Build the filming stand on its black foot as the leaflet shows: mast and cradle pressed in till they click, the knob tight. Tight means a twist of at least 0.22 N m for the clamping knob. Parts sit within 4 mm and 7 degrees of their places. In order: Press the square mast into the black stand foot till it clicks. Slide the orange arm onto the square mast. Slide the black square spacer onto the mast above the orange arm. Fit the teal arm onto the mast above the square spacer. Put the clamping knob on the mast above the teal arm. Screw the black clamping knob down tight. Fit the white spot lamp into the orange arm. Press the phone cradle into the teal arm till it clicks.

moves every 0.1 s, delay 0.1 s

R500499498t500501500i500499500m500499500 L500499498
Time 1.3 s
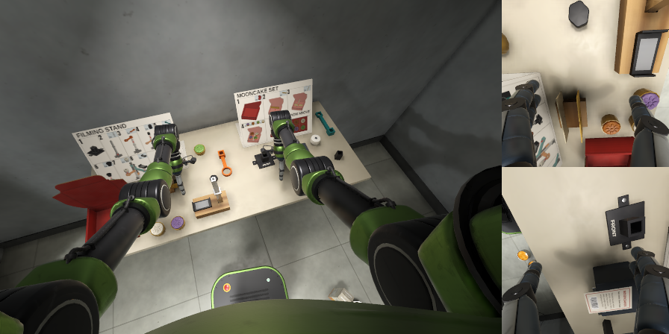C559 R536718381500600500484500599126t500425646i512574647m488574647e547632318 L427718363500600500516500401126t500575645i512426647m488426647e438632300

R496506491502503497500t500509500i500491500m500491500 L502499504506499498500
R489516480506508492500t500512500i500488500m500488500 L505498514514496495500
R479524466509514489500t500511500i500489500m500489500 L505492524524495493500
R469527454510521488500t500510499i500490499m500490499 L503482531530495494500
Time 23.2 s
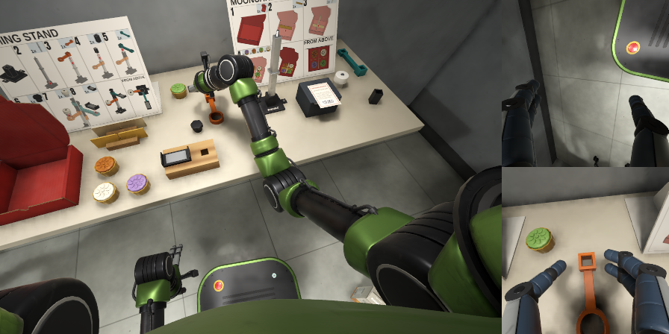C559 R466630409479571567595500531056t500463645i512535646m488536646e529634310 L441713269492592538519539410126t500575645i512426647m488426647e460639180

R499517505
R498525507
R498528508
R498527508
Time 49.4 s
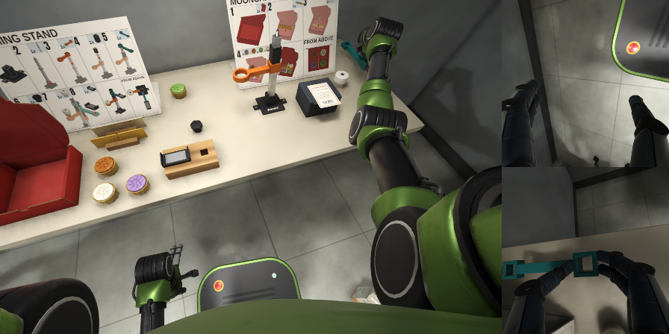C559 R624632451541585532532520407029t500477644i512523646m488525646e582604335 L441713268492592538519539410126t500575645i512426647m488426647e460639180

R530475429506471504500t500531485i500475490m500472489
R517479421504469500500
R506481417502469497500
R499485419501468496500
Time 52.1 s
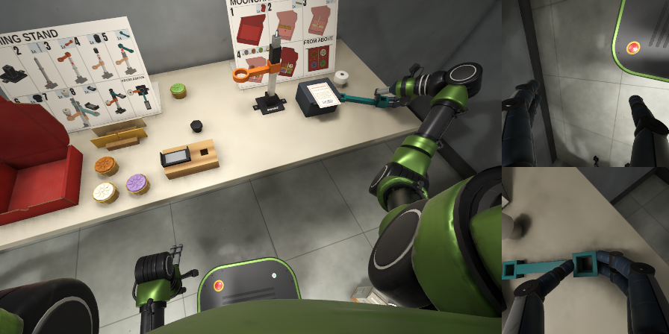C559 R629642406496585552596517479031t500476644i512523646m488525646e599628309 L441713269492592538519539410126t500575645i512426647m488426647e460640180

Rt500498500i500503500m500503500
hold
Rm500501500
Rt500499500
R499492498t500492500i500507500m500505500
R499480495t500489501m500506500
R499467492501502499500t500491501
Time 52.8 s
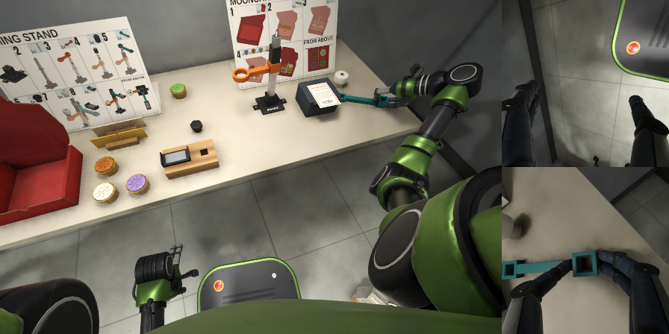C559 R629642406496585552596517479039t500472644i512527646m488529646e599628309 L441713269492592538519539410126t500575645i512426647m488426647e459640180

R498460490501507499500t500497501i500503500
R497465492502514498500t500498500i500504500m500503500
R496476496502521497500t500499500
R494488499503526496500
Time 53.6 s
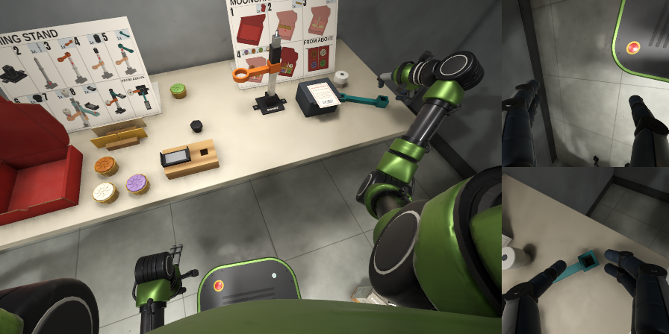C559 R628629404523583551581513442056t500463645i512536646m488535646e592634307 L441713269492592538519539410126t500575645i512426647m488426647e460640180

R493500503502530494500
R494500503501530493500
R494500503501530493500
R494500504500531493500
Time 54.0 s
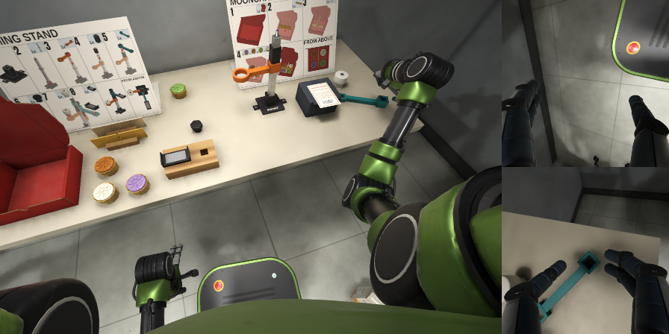C559 R627630405544580540558509419056t500463645i512536646m488535646e583638306 L441713269492592538519539410126t500575645i512426647m488426647e460640180

R494500504500531493500
R494500504499531494500
R494500504498530494500
R495500504498530494500
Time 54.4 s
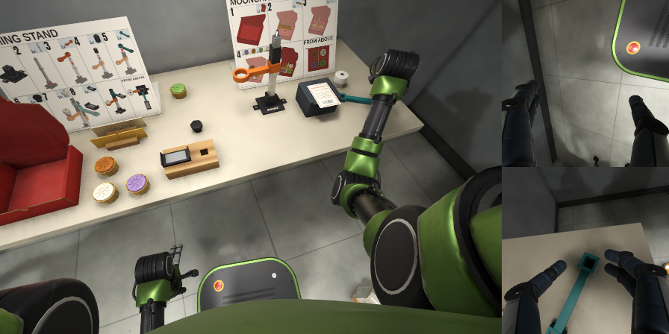C559 R626630406559577524531506405056t500463645i512536646m488535646e576638310 L441713269492592538519539410126t500575645i512426647m488426647e460640180

R495500505497530494500
R495500505497529494500
R495499504497527494500
R496499503498521495500
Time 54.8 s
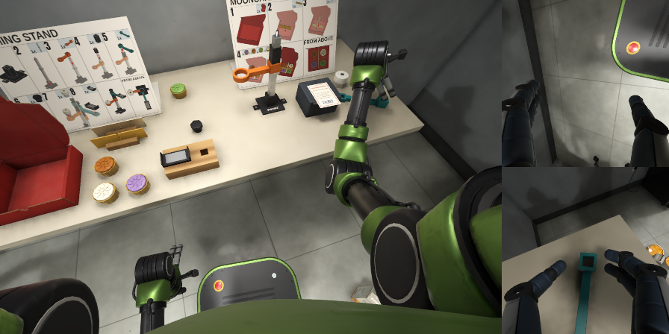C559 R625631407567574500498502400056t500463645i512536646m488535646e571633317 L441713269492592538519539410126t500575645i512426647m488426647e460639180

R498499501499513497500
hold
hold
hold
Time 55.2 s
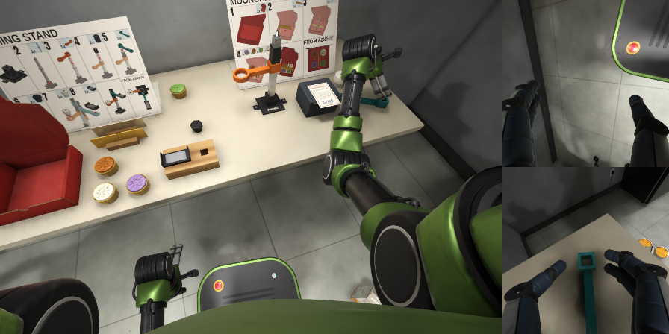C559 R624631408569571485479500402056t500463645i512536646m488535646e569628322 L441713269492592538519539410126t500575645i512426647m488426647e460639180

hold
R503507498
R505516498
R508524497
R509527497
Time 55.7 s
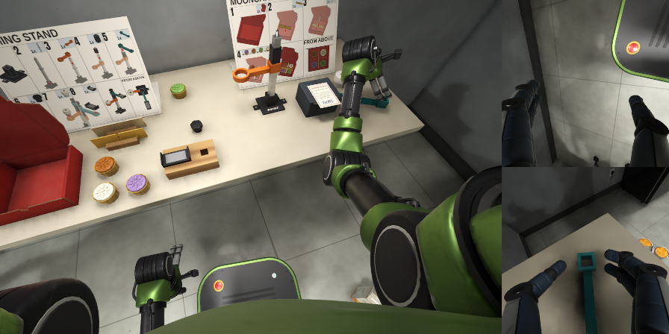C559 R625632408569571485479500402056t500463645i512536646m488535646e569629321 L441713269492592538519539410126t500575645i512426647m488426647e460639180

R509526496
R508524496500500500500
R505516497
R503508498
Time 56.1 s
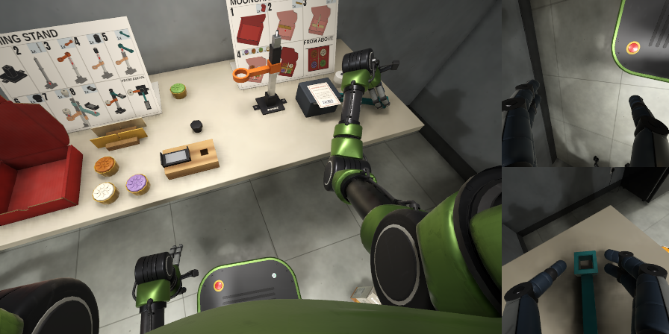C559 R628641407569571485479500402056t500463645i512536646m488535646e570632319 L441713269492592538519539410126t500575645i512426647m488426647e460639180

hold
R500500499
Ri500500501
Rm500501501
Rt500508500i500492500m500492500
Rt500512500i500488500m500488500
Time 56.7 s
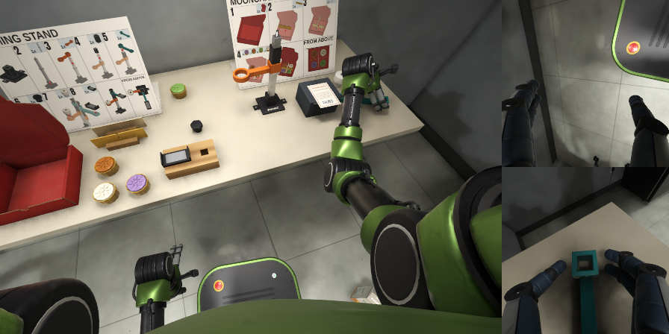C559 R629643407569571485479500402056t500463645i512536647m488535646e570632318 L441713269492592538519539410126t500575645i512426647m488426647e460639180

Rt500512500i500488500m500488500
Rt500510500i500490500m500489500
Rt500508498i500494499m500493499
Rt500519493i500485495m500485496
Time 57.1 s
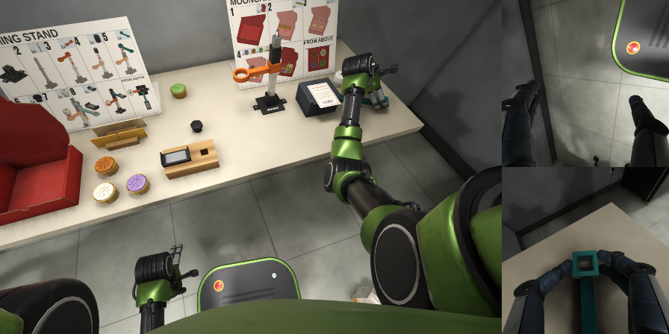C559 R629643407569571485479500402033t500475645i512524647m488526647e570632318 L441713269492592538519539410126t500575645i512426647m488426647e460639180

Rt500530485i500475490m500477491
Ri500475490m500476491
R500495499t500529485i500473489m500475490
R500486499m500474490
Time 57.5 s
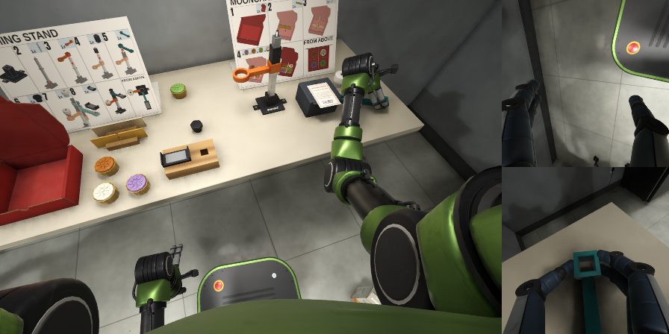C559 R629643407569571485479500402028t500479644i512524646m488524646e570632318 L441713269492592538519539410126t500575645i512426647m488426647e460640180

R500475500t500526488i500474490m500476491
R500465499t500521491i500479492m500481493
R499468499t500519493i500480493m500482494
R499478499
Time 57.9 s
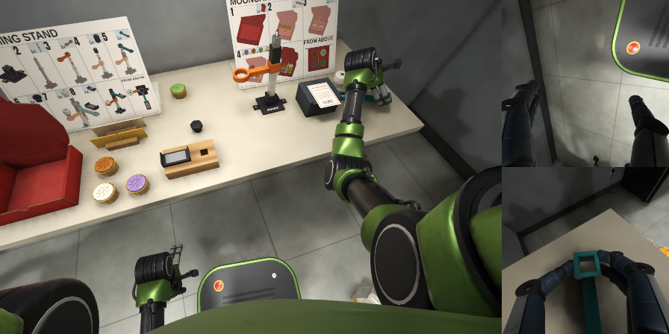C559 R629638407569571485479500402028t500479643i512524646m488524646e570631319 L441713269492592538519539410126t500575645i512426647m488426647e460639180

Rt500523490i500477491m500479492
Rt500526488i500475490m500477491
Rt500529485i500473488m500474489
Rm500475490
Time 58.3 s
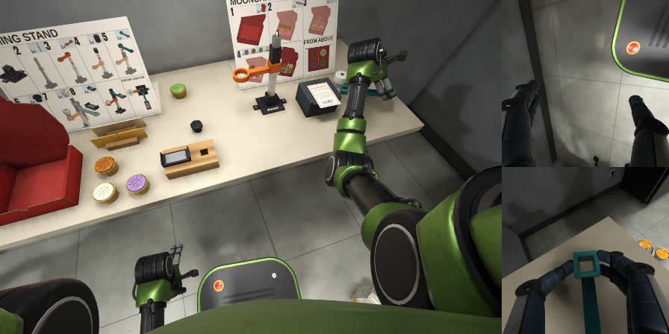C559 R629632407569571485479500402028t500479644i512523646m488524646e571629321 L441713269492592538519539410126t500575645i512426647m488426647e460639180

Rt500529486
R499497499 L500497499
R500492499e500493501 L500493499e500494501
R500487499e500487501 L500488499e500488501
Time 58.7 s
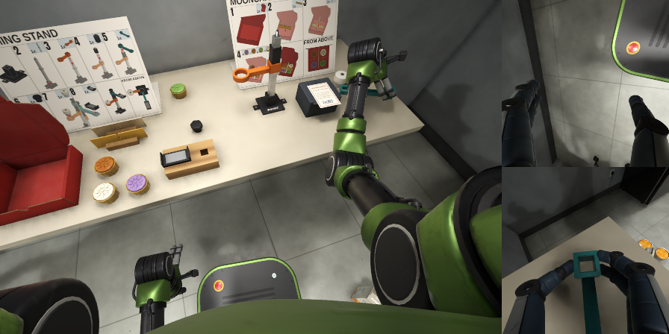C559 R629632407569571485479500402027t500479643i512523646m488524646e571629321 L441713269492592538519539410126t500575645i512426647m488426647e460639180

R500480499e500481500 L499482499e500482501
R499476498e500477500 L499477500e500478501
R499471498e500473501 L499472500e500475501
R499466499e500470502 L500467500e500473500
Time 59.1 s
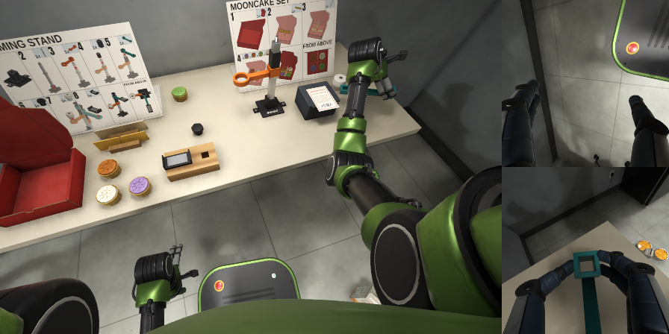C559 R629632407569571485479500402027t500479643i512523646m488524646e571629321 L441713268492592538519539410126t500575645i512426647m488426647e460639180

R499467499e500470502 L500468499e500472500
R499467499e500470502 L500469499e500472500
R500470499e500471501 L500471499e500472500
R500470499e500471501 L500471499e500473501
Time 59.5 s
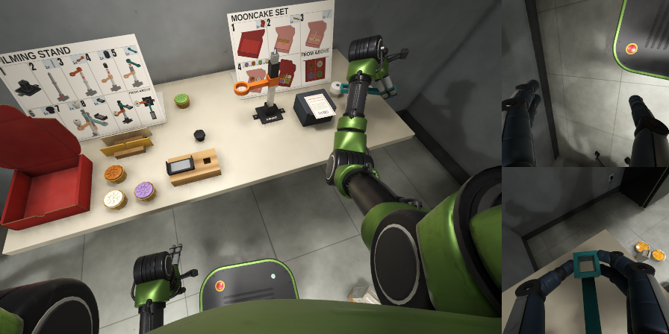C559 R628631407569571485479500402027t500479643i512523646m488524646e571628322 L441712269492592538519539410126t500575645i512426647m488426647e460639180

R500472499e500472501 L500473499e500473501
R499471499e500472501 L499472499e500473501
R499472499e500472500 L499473499e500473501
R499471499e500472501 L499472500e500473501
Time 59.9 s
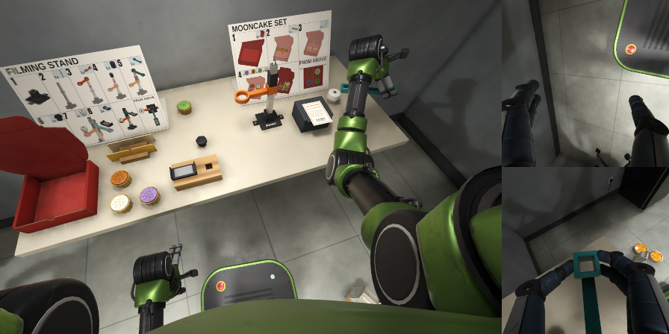C559 R629630407569571485479500402027t500479643i512523646m488524646e571628322 L441711268492592538519539410126t500575645i512426647m488426647e460639180

R500472499e500472500 L500473500e499473501
R500472499e500472500 L500474500e499473501
R500471499e500472500 L500473499e500473501
R499472498e500472500 L500473499e500473501
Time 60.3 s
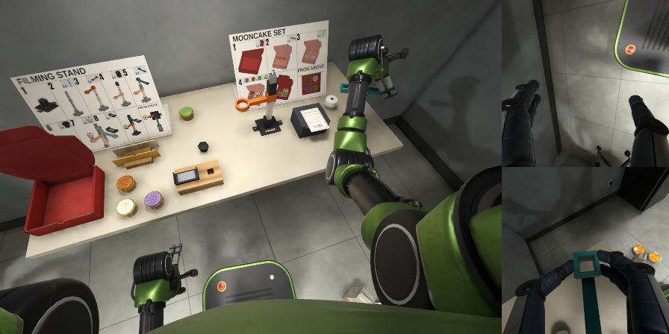C559 R629631407569571485479500402027t500479643i512523646m488524646e571628322 L441711269492592538519539410126t500575645i512426647m488426647e460639180

R499471498e500472501 L500472499e500473500
R499472498e500472500 L500473499e500473501
R499470499t500528487i500472488m500474489e500471501 L499471499e500473501
R499470499e500471501 L499471499e500473501
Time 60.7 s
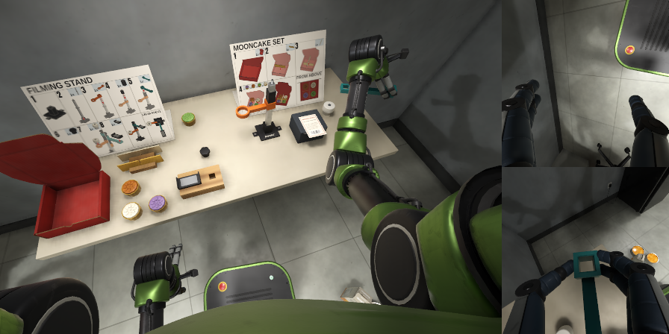C559 R629631407569571485479500402027t500479643i512523646m488524646e571628321 L441712269492592538519539410126t500575645i512426647m488426647e460639180

R499471499e500471501 L499472499e500473501
R500471499t500524490i500475490m500477491e500471501 L500472499e500473501
R500471499t500520493i500479492m500481493e500472501 L500473499e500473501
R500472499t500522491i500477491m500479492e500472501 L500473499e500473501
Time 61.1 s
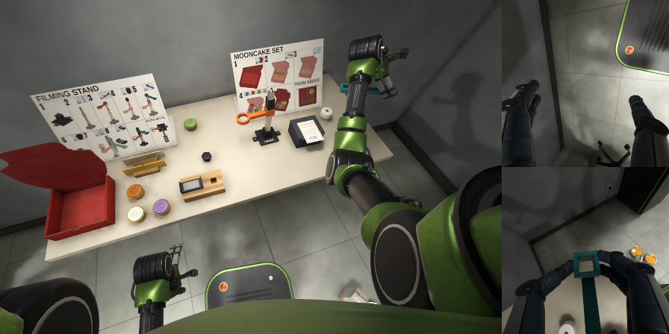C559 R628630407569571485479500402028t500479644i512523646m488524646e571627321 L441711269492592538519539410126t500575645i512426647m488426647e460638180

R499472499t500526489i500475490m500477491e500472500 L500473499e500473501
R499472498t500529486i500473488m500475489e500472500 L499473499e500473501
R499474498e500473500 L499475499e500473501
R499478498e500474499 L499479499e500474502
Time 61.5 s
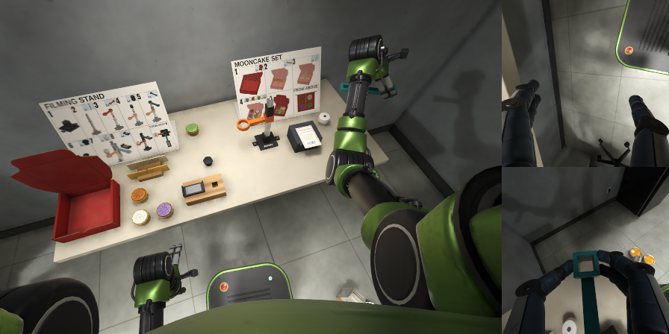C559 R629631407569571485479500402028t500478644i512523646m488523646e571628321 L441711269492592538519539410126t500575645i512426647m488426647e460639180

R499483499t500528487i500474489m500476490e500480499 L500484499e499480502
Rt500522491i500478492m500480493e500487500 L500490499e499488501
Rt500519493i500481493m500483494
hold
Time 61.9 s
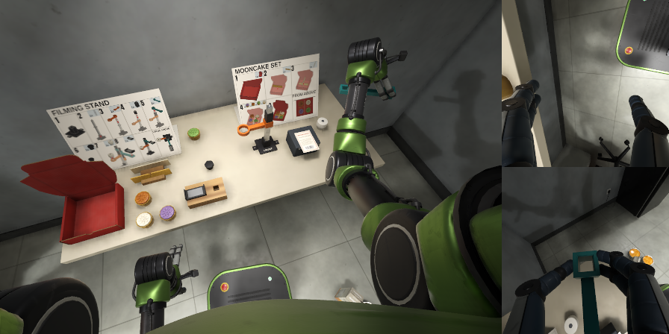C559 R628632407569571485479500402028t500478644i512523646m488523646e571629321 L441713269492592538519539410126t500575645i512426647m488426647e460639180

hold
R500497498
hold
hold
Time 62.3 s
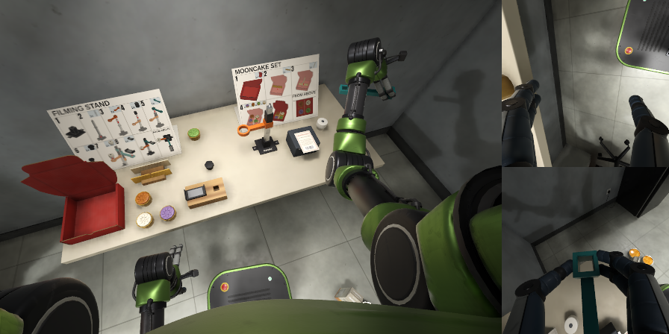C559 R628632407569571485479500402028t500478644i512523646m488523646e570629321 L441713269492592538519539410126t500575645i512426647m488426647e460639180

R485504498499492500500
R468509498498484500500
R447511496497474499500
R434507494498467499500t500522491i500480492m500482493
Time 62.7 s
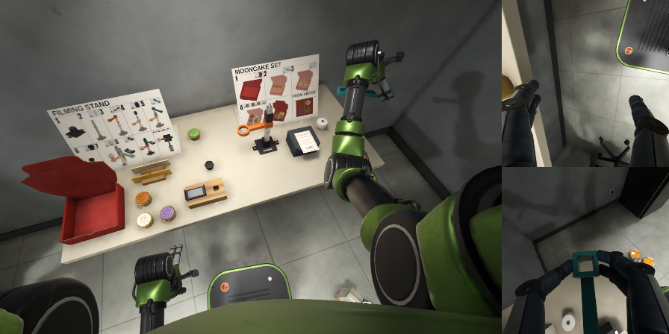C559 R625634407570571489486499401028t500478644i512523646m488523646e569631319 L441713268492592538519539410126t500575645i512426647m488426647e459639180

R426500492500463500500t500525489i500477491m500479492
R423493491501462502500t500528487i500474489m500476490
R422486491501462503500t500529486i500473489m500475490
R423482492501461504500
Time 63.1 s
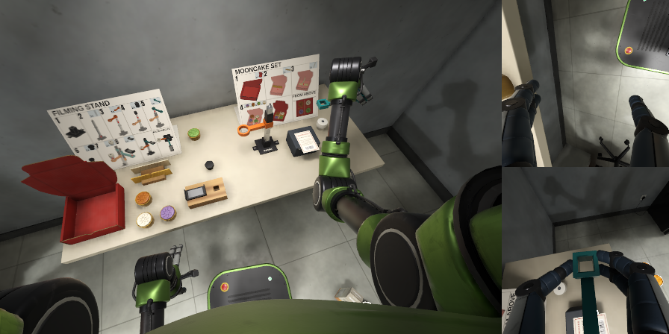C559 R603635406569570516524498403028t500478644i512523646m488523646e562642307 L441713269492592538519539410126t500575645i512426647m488426647e460639180

R426479493500461504500
R428478494500461504500
R430478494500461503500
R433479495500461502500
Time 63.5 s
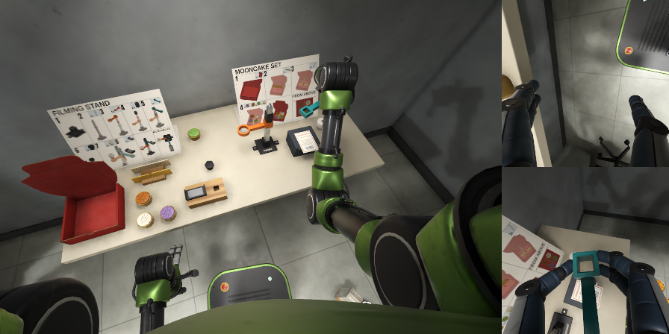C559 R578629404554572543563500422028t500478644i512523646m488523646e558646302 L441713269492592538519539410126t500575645i512426647m488426647e460639180

R436482495500460501500
R438485497499460500500
R441491498500460499500
R443498501500461499500
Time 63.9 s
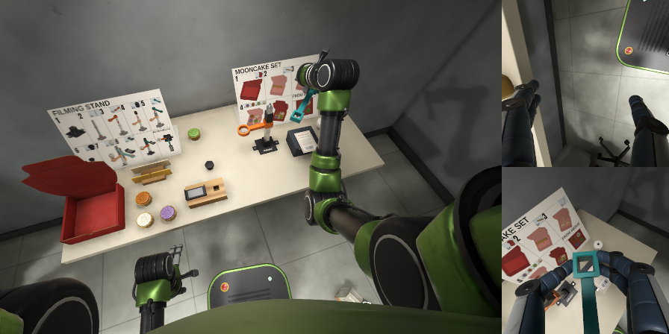C559 R556624404530573562590500456028t500478644i512523646m488523646e556646302 L441713269492592538519539410126t500575645i512426647m488426647e460639180

R445509503500461499500
R447518505500461499500
R449528505501463500500
R453535504502466502500
